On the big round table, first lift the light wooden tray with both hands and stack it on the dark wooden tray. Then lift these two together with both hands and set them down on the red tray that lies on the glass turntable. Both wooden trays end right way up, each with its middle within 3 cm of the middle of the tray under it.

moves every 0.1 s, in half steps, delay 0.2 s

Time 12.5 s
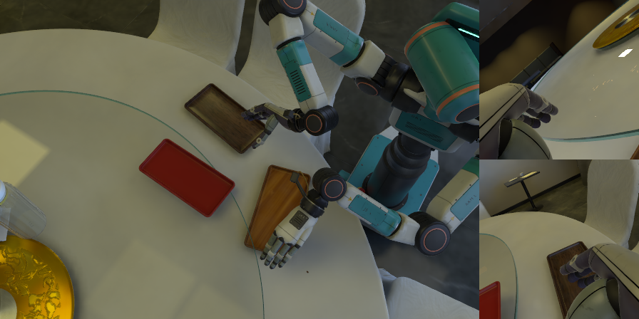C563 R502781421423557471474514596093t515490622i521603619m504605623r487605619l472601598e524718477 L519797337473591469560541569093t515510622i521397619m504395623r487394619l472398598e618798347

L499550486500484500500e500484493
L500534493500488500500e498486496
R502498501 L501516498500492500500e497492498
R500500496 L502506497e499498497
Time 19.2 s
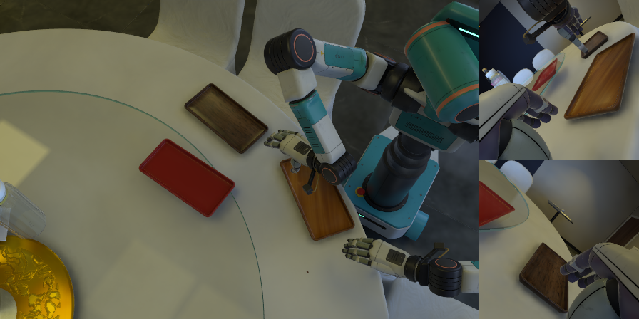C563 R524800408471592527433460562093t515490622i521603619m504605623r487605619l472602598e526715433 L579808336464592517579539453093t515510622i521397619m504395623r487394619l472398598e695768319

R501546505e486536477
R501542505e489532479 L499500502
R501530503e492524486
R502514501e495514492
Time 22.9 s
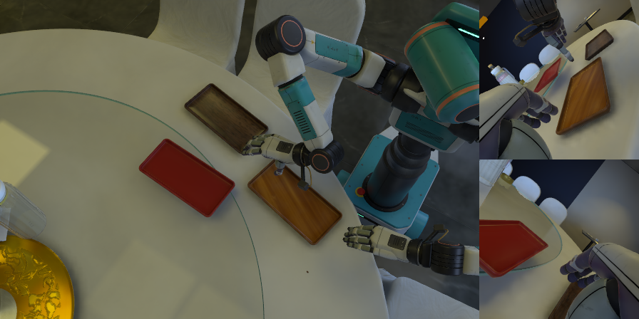C563 R509794401461591513418460541093t515490622i521603619m504605623r487605619l472602598e521718447 L580805344463592514583539459093t515510622i521397619m504395623r487394619l472398598e697763320

Lt517492502i501493497m500497499
Lt547463497i502480490m500488497r499493497l499498499
Lt557434480i504474484m500471488r498480489l496494496
Lt536416461i504473478m500465480r496472481l492488491
Lt497422456i503482483m500472480r496474479l491487488
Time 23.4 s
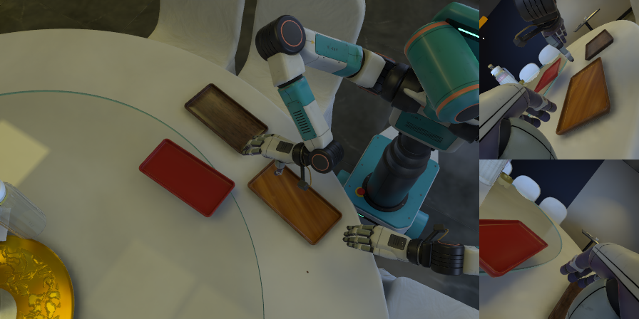C563 R509794401462591513418460541093t515490622i521603619m504605623r487605619l472602598e521718447 L580805344463592514583539459089t550488623i523383613m504386621r487390618l471397598e697763320

Lt479450470m501486489l493488487
Lm501493493
Lt489494499r500497497
Lt495498500
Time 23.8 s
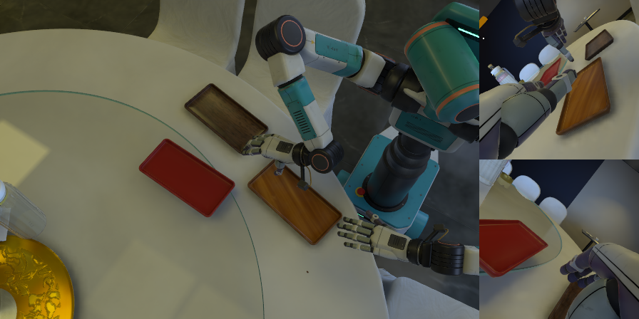C563 R509794401462591513418460541093t515490622i521603619m504605623r487605619l472602598e521718447 L580805344464592514583539459028t563400575i526360593m504353600r483360595l461382584e697763320

Rt517509502i501507497m500503499r500501500 Lt498499500m500499498
Rt547538497i502520490m500512497r499507497l499502499
Rt558567480i504526484m500531486r498519490l496506496
Rt536585460i504527478m500536479r496527482l492512491 Lt501500500
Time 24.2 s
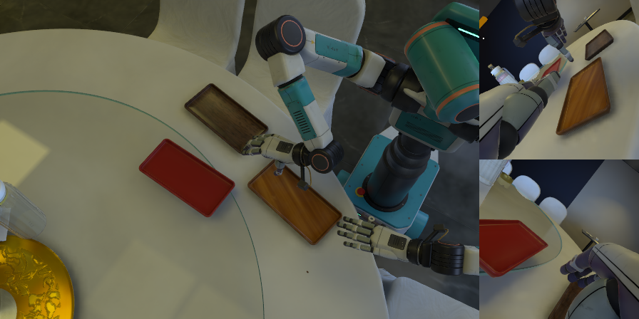C563 R509794401462591513418460541093t519492623i521605618m504606623r487606619l472602598e521718447 L580805344463592514582539459026t556396575i526360593m505350597r483359593l460380581e697763320

Rt495577456i503518483m501524484r496525479l491513488
Rt477548471m501511490l493512487 Lt501500500
Rt486518490i501500499m500507494l497503496 Lt499500500
Rt494504498i500494506m500502498r500503496l499501498 Lt499500500
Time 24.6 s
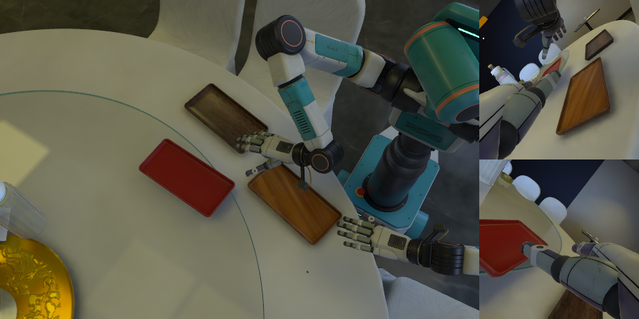C563 R509794401462591513418460541035t570591582i526639594m504644603r483636599l463615588e521718447 L580805344464592514582539459027t557397574i526360593m505350596r483359593l460380581e697763320

Rt501499501i498477516m500487510r500495504l500498502 Lt499500500
Rt499499501i498466516m500464518r502476515l502488509
Rt502498502i498462509m500453514r503460517l504473513
Rt503497502r503458509l505466509
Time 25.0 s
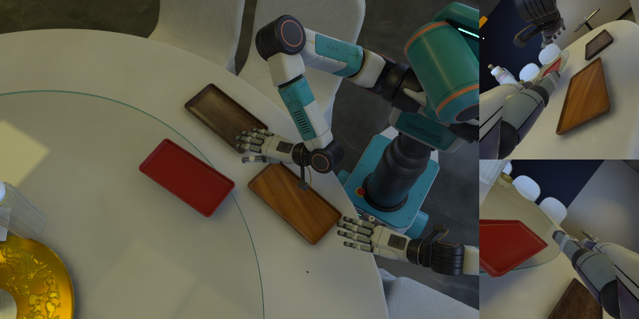C563 R509794401462591513418460541022t561600577i526630602m504644603r483639596l461617585e521718447 L580805344464592514582539459027t556396574i526360593m505350596r483359593l460380581e697763320

Rt502497502i499488499r502472501l504475503
Rt502498501i499493498m500492499
Rt502498500m500495499r500495499l501494499
R500504500t501499500 L502504501
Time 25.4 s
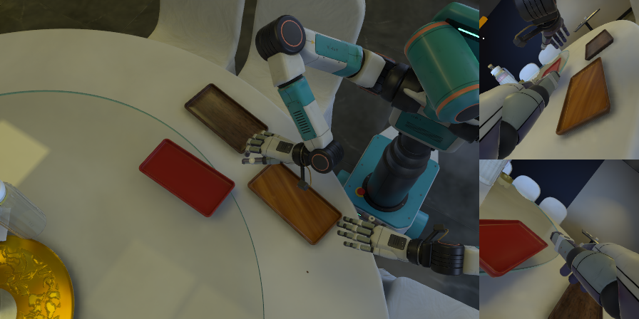C563 R509794401462591513418460541000t563597580i524592611m505597617r486590611l467581597e521718447 L580805344464592514582539459027t556396574i526360593m505350596r483359593l460380581e697763320

R500524500 L501524503
R500546500 L499546502
R501566498e485536463 L497566501m500500499
R503576499e485544456 L499576502
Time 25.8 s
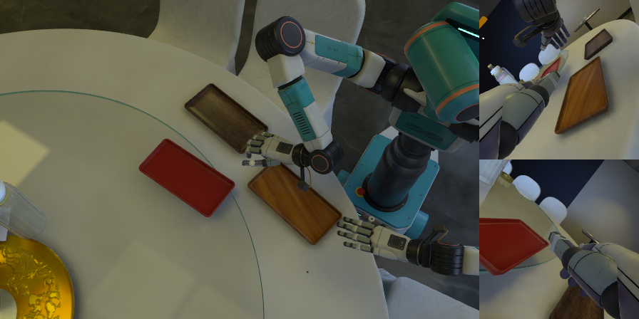C563 R509798401462591513418460541000t564596580i523589609m505593616r486587611l467577596e520720444 L580808344463592514582539459027t556396574i526360593m505350596r483359593l460380581e697766319

R503576499e486546457 L498576503m500501501
R501570498 L499570502
R500554500 L500556500
R502538501i500494500m500494499r500494499l501495499 L499538502
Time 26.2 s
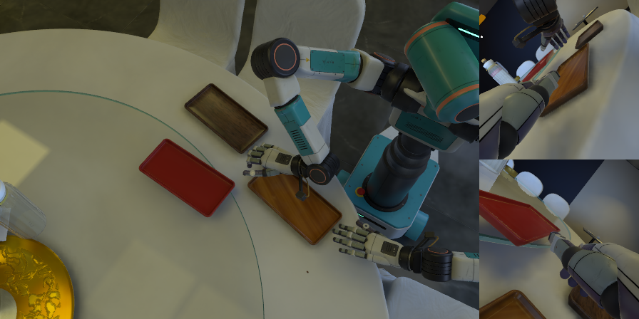C563 R510815401462591514418459541000t564596580i523589609m505593616r486587611l467577596e517729435 L580825344464592514582539459026t556396574i526360593m505350596r483359593l460380581e695774320

R507524497i499485497m500483497r501484497l502487497 L496524507
R510516492i499485497m500483497r501484497l502487497 L492516509e488500497
R507508492i500485496m500484495r501485495l502488496 L494508506
Ri501501501m500485493r501486494l501488495 L497500505
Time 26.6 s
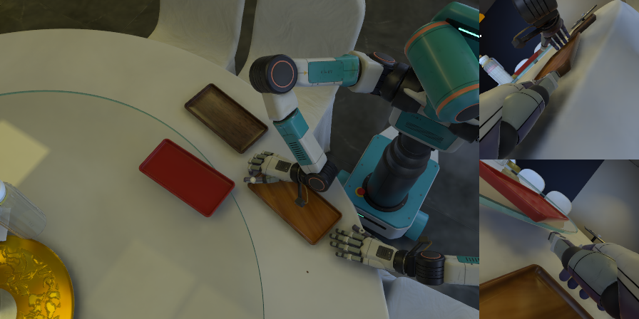C563 R510823400461591513418459541000t564596580i522579608m505581614r487576609l469568595e517733430 L579833345464592514582539459026t556396574i526360593m505351597r483359593l460380581e693778320

Rm500486492r501487493l501492496 Lm500499499
Ri500497499m500498499r500498499l500498499
Rt499501500i500496499m501497498r500497499l500498499 L497500505m504499498
Rt497501499i499495498m501496498r500497498 L496500507m504498498
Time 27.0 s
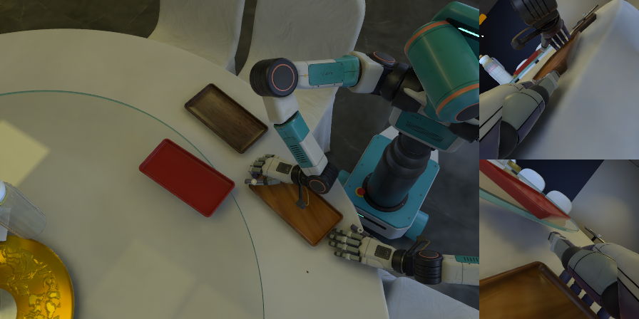C563 R510823400462591513418460541000t564596580i523578608m504567609r488563604l470558591e517734430 L579833345462592514582540460026t556396574i526360593m501351598r483359593l460380581e693778320

Rt496502499i499494498 Lm505498498
Rt496502499i500493498m500495497r501496497l501497498 Li500502502
Rt495502499i500493498m500495497r501496497 Lm506499498
R505498496r500496497 Li501501500m507498497
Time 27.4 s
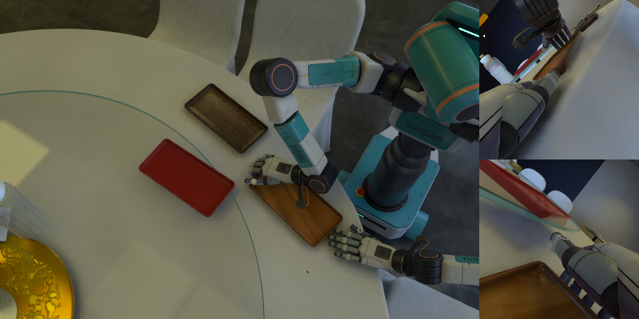C563 R510823400462591513418460541000t561597579i522575607m505567609r488562603l470558590e517734430 L578834346462591514582541461026t556396574i526360592m501351598r483359593l460380581e693778320

Rt496501499m500495497 Li501498498
Rr500496498 Lm508498497
Rt498501500 Lm509498497
Rl500498499 L496498507m509497497
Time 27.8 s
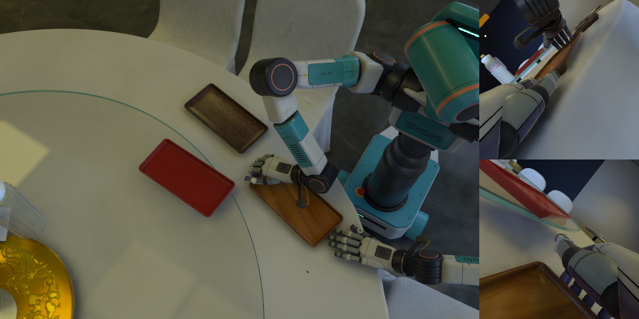C563 R510823400462591513418460541000t555599578i522574607m505566608r488561602l470557589e517734430 L578834345462591514583541461025t556396574i527361594m501351598r483359593l460380581e693778320

R505496496i500495498 L495498509m510497496
R501490503 L491490515i500498497m510497497
R493480512 L485482526i500499499
R483472525 L476476539m510496494
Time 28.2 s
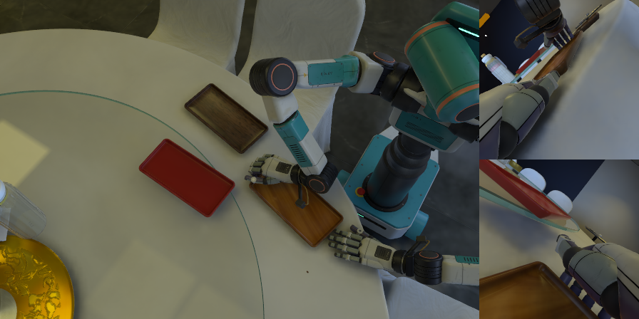C563 R510823400462592513418460541000t554600578i523574607m505565608r488561602l470556589e517733431 L578833345462591515583541462026t556396574i527360592m502351599r483359593l460380581e693778320

R477470535 L467472550
R474476536l500499499 L466476552m508494492e434426486
R478482533 L468482549497504498500m508494491e426414491
R479484532l500499499 L471484548e428420496
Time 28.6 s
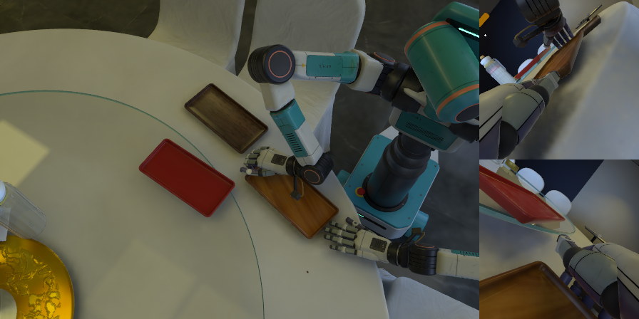C563 R505819407462592513418460541000t554600578i523574607m505565608r488561603l470555588e515730444 L573829353462591515583541462025t556396574i527359591m505353601r483359593l460380581e684768317

R475482534501498503500l500499499 L471484552m507493490
R464482548e509476559 L460484567m507494492
R455482564e515474576 L448486579m507493490
R449484574e515486595 L440484588
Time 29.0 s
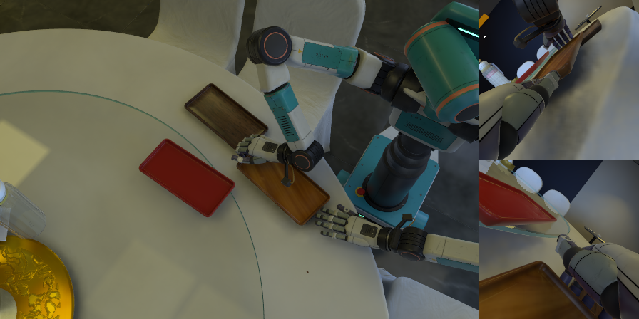C563 R498816416462592512418460541000t554600578i523574607m505565608r488561603l470555587e515727457 L567826362462591515583540461026t556396574i527359591m505352599r483359593l460380581e676768317

R449488577e520492596 L440486592497502498500m507493490
R451490573e526486581 L441490591
R451492573502498501500e533476562 L441492591m506494491
R449494574e533468546 L440494592496504500500m506495493
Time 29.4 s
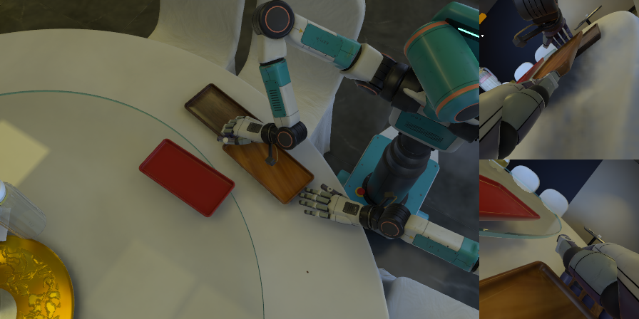C563 R486814433462592512418460541000t554600578i523574607m505565608r488561603l470555587e520725478 L556824379463592514584540462027t556396574i527359591m505351597r483359593l460380581e661783320

R449496574l500499499e533468531 L443496592m507496494
R451498573 L444498590m507494492
R450500575 L443500592497504498500m507496494
R450500572e521494531 L441500591
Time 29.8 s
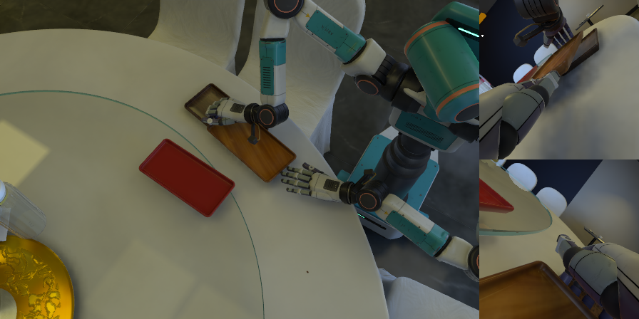C563 R474814450462592512417460540000t554600578i523574607m505565608r488561603l470555587e528718487 L543824396462592514584540463027t556396574i527359591m504350596r483359593l460380581e642792328

R452502569501498503500e516500528 L443500587
R460504560 L451502578
R467504550l500498499 L460502567e438496549
R476502537 L470502554497502498500e451492538
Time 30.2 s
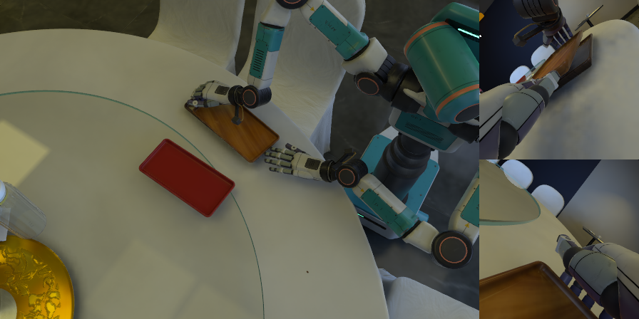C563 R462814467461591512417460539000t554600578i523574607m505565608r488561603l470555587e532717492 L532825414462592514584540463026t556396574i527359591m504351597r483359593l460380581e626797340

R486502524 L476500539
R497502510 L486498524m507494492
R504500498
hold
